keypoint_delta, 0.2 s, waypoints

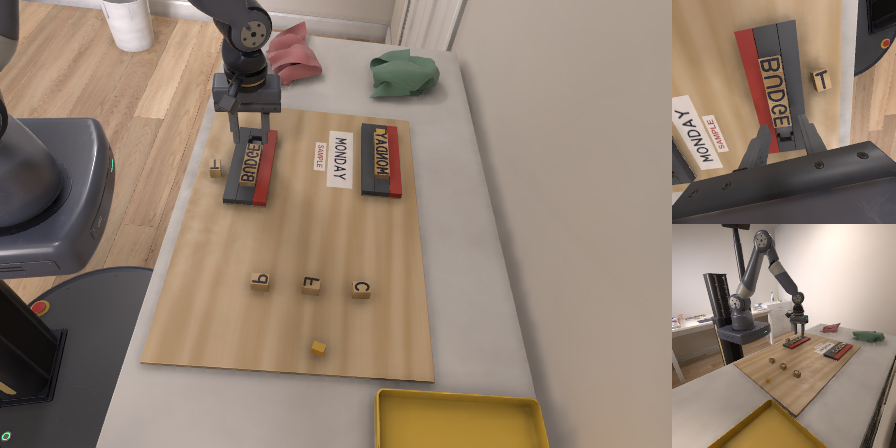R -100 580 640, 1 100 1, -100 1 -10, 41. Camera 647, 8 79 61, 99 -10 0

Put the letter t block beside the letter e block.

R488498490494500519504500482
